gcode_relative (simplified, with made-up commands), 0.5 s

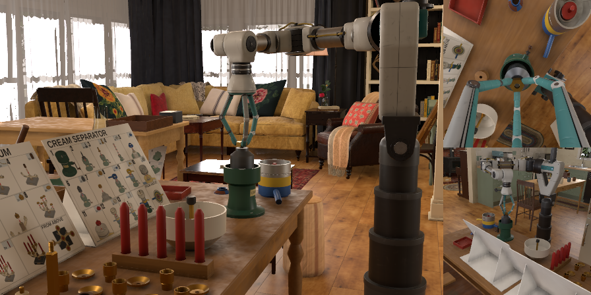R 451 -101 217, 0 0 -100, -100 5 0, 24, tips 0 -18 198, 16 9 199, -16 9 199. Base. Camera 63 1535 457, 26 -95 -15, -96 -26 -1

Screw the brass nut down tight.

G91 G1 X0.1 Y-0.3 Z-0.2 A0.1 B-0.1 C-62.3 S9.5
